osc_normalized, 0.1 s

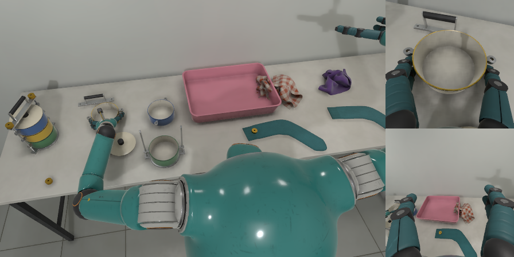R 386 -375 573, 93 22 -29, 20 -98 -9, 126, tips 0 -75 146, 12 74 147, -12 74 147. L 608 492 30, 81 17 -56, 22 -97 2, 126, tips 0 76 146, 12 -74 147, -12 -74 147. Base. Camera -203 204 987, 58 -9 -81, -15 -99 0

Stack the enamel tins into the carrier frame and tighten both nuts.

[0.000, 0.000, 0.000, 0.000, 0.000, 0.000, -1.00, 0.000, 0.000, 0.000, 0.000, 0.000, 0.000, 0.000, 0.000, 0.000, 0.000, 0.000, 0.000, 0.000, 0.000, 0.000, -0.95, 0.000, 0.000, 0.000, 0.000, 0.006, 0.000, 0.000, 0.006, 0.000, 0.000, 0.000, 0.000]
